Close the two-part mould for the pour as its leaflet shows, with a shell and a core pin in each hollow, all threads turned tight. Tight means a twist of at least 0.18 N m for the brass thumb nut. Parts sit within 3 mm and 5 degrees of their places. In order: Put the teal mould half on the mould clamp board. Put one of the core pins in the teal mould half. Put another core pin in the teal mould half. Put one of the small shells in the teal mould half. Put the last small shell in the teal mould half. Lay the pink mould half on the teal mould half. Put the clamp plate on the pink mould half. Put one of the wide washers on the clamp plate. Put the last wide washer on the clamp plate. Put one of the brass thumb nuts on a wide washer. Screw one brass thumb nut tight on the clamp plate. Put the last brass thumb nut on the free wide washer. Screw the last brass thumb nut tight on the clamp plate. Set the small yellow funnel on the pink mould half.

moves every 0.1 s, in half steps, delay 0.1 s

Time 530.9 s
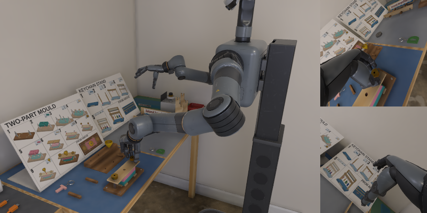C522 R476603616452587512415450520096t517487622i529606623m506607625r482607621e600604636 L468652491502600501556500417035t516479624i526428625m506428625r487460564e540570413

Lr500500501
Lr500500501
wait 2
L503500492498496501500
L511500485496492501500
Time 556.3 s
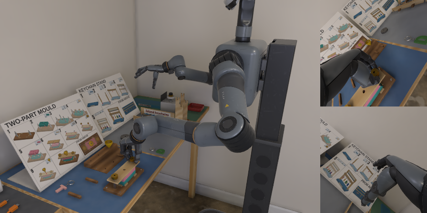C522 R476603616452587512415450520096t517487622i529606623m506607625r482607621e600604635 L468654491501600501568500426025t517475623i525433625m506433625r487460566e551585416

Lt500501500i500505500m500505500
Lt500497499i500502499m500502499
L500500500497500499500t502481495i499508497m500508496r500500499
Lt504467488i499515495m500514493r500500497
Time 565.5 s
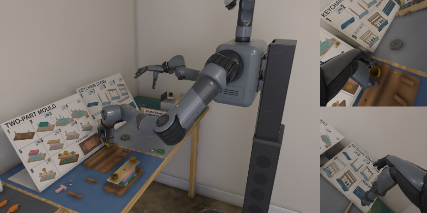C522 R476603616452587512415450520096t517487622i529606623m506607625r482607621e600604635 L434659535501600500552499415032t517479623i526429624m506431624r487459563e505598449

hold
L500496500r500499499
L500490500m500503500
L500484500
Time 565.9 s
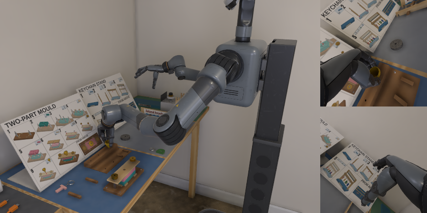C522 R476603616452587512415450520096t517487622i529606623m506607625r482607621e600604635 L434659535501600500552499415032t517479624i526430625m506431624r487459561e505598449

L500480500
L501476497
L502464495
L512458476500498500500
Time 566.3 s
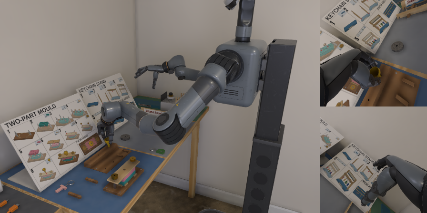C522 R476603616452587512415450520096t517487622i529606623m506607625r482607621e600604635 L434653535501600500552499415032t517479624i526430625m506432625r487458561e505596447

L528464437500494500500
L544476407499490498500t499494499i500503500m500503499r500500499
L550484394500488500500t499493499
L550490389500488500500m500504499r500500498
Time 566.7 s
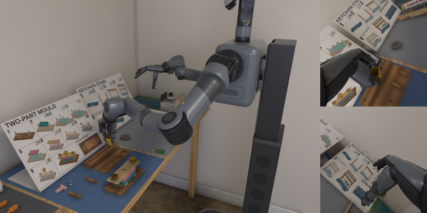C522 R476603616452587512415450520096t517487622i529606623m506607625r482607621e600604635 L441646520501600500557499418031t516479624i526430625m506431625r487458561e515588430

L550492389499488498500t501493499i500504499
L551490391499488498500e581436435
L551490391499488498500r500500499e586440446
L548492394499488498500
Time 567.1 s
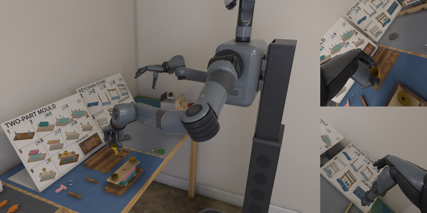C522 R476604616452587512415450520096t517487622i529606623m506607625r482607621e600604635 L452644495501600500564499423031t516478624i526431625m506432625r487458559e533574416

L541494408498490501500
L532498429498492501500
L520504453
L509510475499498498500t501494499i500502500
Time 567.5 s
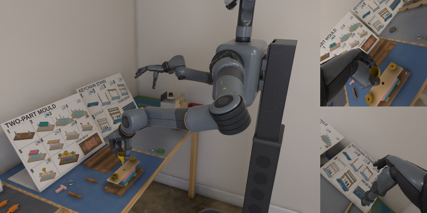C522 R477603616452587512415450520096t517487622i529606623m506607625r482607621e600604635 L461643478501600500569500428031t516478624i526431625m506432625r487458558e547568411

L503514490m500503499
L501512497r500500501
L499506498t500495499
Li500503499
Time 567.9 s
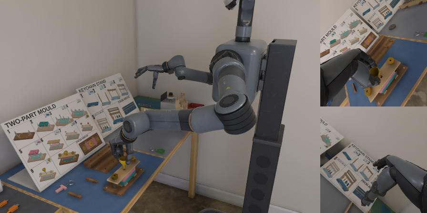C522 R476604616452587512415450520096t517487622i529606623m506607625r482607621e600604635 L461645476501600500570499428031t516478624i526430625m506432625r487458559e547568411

L500500500
hold
L500502500
L500506500
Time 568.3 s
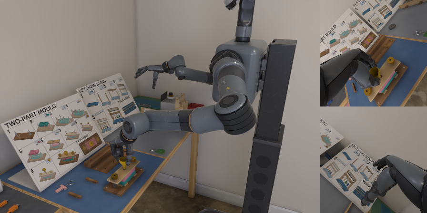C522 R476603616452587512415450520096t517487622i529606623m506607625r482607621e600604635 L461646475501600500570499428031t516479623i526430625m506432625r487458559e547568411

L500510500
L498510501
L500510500
L500512500
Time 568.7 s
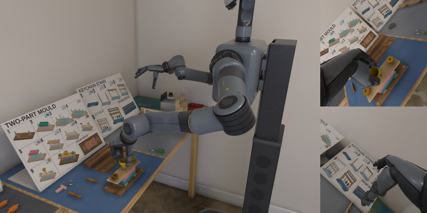C522 R476603616452587512415450520096t517487622i529606623m506607625r482607621e600604635 L461648475501600500570499428031t516479623i526430624m506432625r487458559e547569411

L500512500
L500510500
L500510500
L500508500
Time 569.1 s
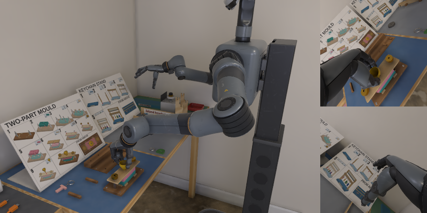C522 R476603616452587512415450520096t517487622i529606623m506607625r482607621e600604635 L461650475501600500570499428031t516479623i526430624m506432625r487458559e546571412

hold
hold
Li500502500r500500501
Lt500497500i500501500m500501500
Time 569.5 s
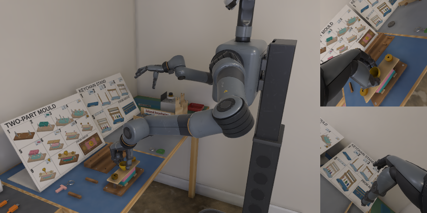C522 R476603616452587512415450520096t517487622i529606623m506607625r482607621e600604635 L461651475501600500570499428031t516479623i526430625m506432625r487458559e546571412

Lt500501500i500500499m500499500r500500499
Li500499500r500500499
Lt500502500i500498500m500498500
Lt500502500i500497500m500498500
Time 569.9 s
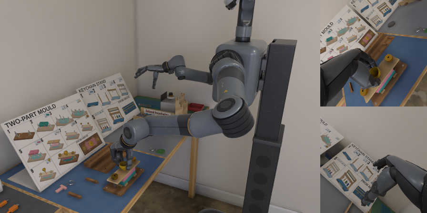C522 R476603616452587512415450520096t517487622i529606623m506607625r482607621e600604635 L461651475501600500570499428034t516480624i526429624m506430625r487458559e546571412

Lt500503500i500497500m500496500
Lt500503500i500495500m500493500r500501503
Lt501502500r500501505
Lr500501505
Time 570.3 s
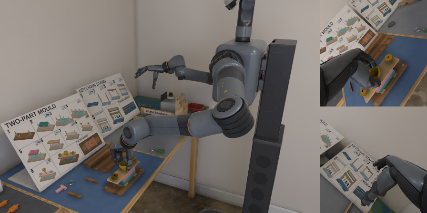C522 R476603616452587512415450520096t517487622i529606623m506607625r482607621e600604635 L461651475501600500570499428043t516483624i526424624m506424625r487459562e546571412

Lr500500504
Lr500500503
hold
hold
L500488500
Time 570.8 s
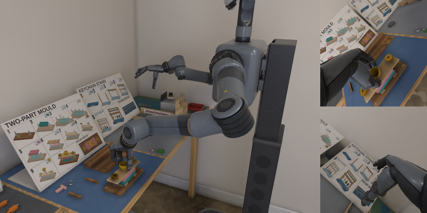C522 R476603616452587512415450520096t517487622i529606623m506607625r482607621e600604635 L461651475501600500570499428044t517484624i526423624m506423625r487459566e546571412

L501474497
L498466484503498501500
L489466463506494504500
L481476432512488508500
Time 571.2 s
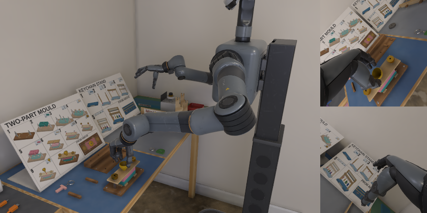C522 R476604616452587512415450520096t517487622i529606623m506607625r482607621e600604635 L460645473500600501570501429044t517484624i526423624m506423625r487459566e549567411

L476490404519482510500
L474498392522480511500
L471500391520480511500
L472500393520480511500
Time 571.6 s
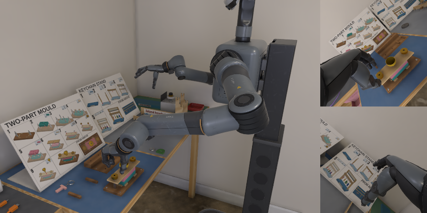C522 R476603616452587512415450520096t517487622i529606623m506607625r482607621e600604635 L454643453492599515579516440044t517484624i526423624m506423625r487459566e559571411

L472500395520482511500
L475498400520482511500
L478500408517482510500
L481502426514486507500
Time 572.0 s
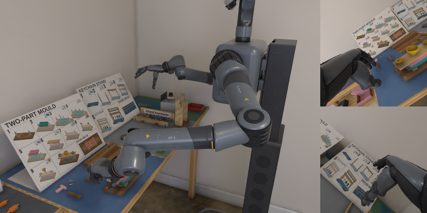C522 R476603616452587512415450520096t517487622i529606623m506607625r482607621e600604635 L448642431480594528584531456044t517484624i526423624m506423625r487459566e561584416

L485500448510490504500
L493498473e493506503
L499500492501498502500e499498498
hold
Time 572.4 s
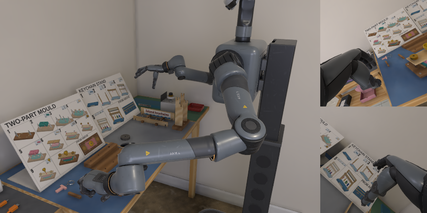C522 R476603616452587512415450520096t517487622i529606623m506607625r482607621e600604635 L445642421475591533585537463044t517484624i526423624m506423625r487459566e559587417

hold
hold
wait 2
L498498501
hold
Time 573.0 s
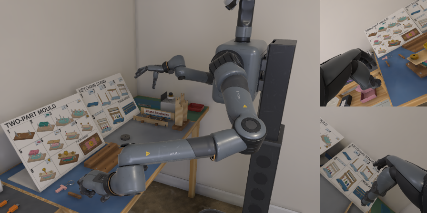C522 R476603616452587512415450520096t517487622i529606623m506607625r482607621e600604635 L445642421475591533585537463044t517484624i526423624m506423625r487459566e559587417

hold
hold
hold
L500500500
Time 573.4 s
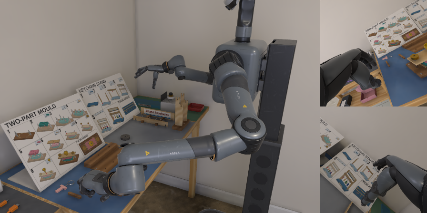C522 R476603616452587512415450520096t517487622i529606623m506607625r482607621e600604635 L445642421475591533585537463044t517484624i526423624m506423625r487459566e559587417

hold
hold
hold
hold
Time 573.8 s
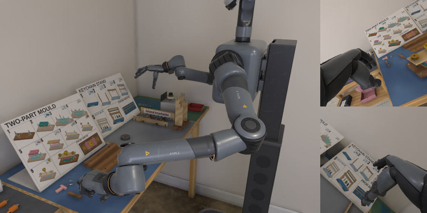C522 R476603616452587512415450520096t517487622i529606623m506607625r482607621e600604635 L445642421475591533585537463044t517484624i526423624m506423625r487459566e559587417

done
